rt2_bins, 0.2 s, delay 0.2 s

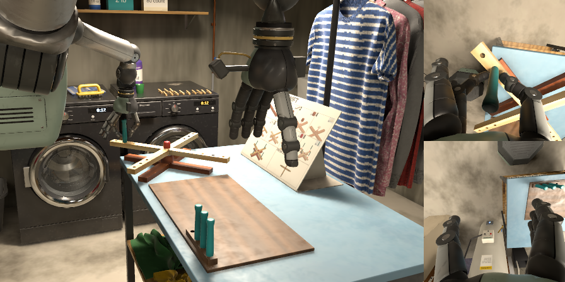R 415 -335 380, 0 0 -100, 0 100 0, 126, tips 0 -75 145, 23 74 147, 0 74 147, -23 74 147. L 393 730 104, -6 1 -100, 100 5 -6, 18, tips 0 18 144, 23 -86 142, 0 -18 146, -23 -79 145. Base. Camera 82 -922 580, 36 89 -29, 93 -37 2

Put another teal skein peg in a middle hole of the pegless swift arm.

0 128 128 128 128 128 128 0 128 128 128 128 128 128 128 128 128 128 128 128 128 126 132 128 128 128 196 128 128 128 128 127 127 128 128 128 128 125 125 128 128 128
